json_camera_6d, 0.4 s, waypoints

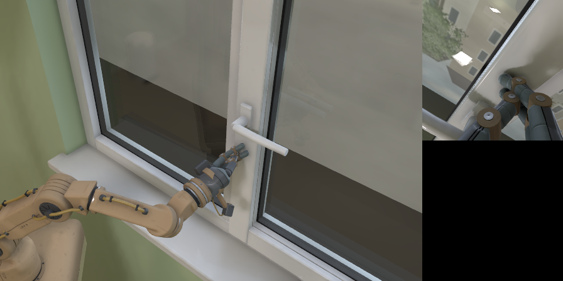R 71 26 923, 71 -57 40, -49 1 87, 0, tips 0 30 111, 10 13 126, -10 14 127. Camera 1997, 1 -77 -63
{"arm": {"position": [0.071, 0.026, 0.923], "rotation": [0.504, 0.819, 0.275, -0.488, 0.007, 0.873], "gripper": 0.000, "thumb": [0.000, 0.030, 0.111], "index": [0.010, 0.013, 0.126], "middle": [-0.010, 0.014, 0.127]}}

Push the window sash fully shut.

{"arm": {"position": [0.076, 0.022, 0.929], "rotation": [0.490, 0.816, 0.306, -0.488, -0.034, 0.872], "gripper": 0.000, "thumb": [0.000, 0.027, 0.114], "index": [0.010, 0.003, 0.125], "middle": [-0.010, 0.012, 0.127]}}
